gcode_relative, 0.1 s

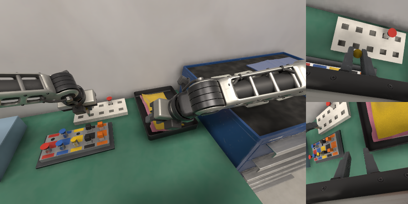R 411 -139 130, 56 32 -76, -5 -91 -42, 29. L 603 80 85, 55 -3 -84, -6 -100 0, 17. Base. Head -20 40. Camera 120 -29 466, 72 -26 -64, -34 -94 0

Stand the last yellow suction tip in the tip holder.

T2 G91 G1 X-12.2 Y8.5 Z-0.3 A0.0 B0.0 C0.0 S0.0
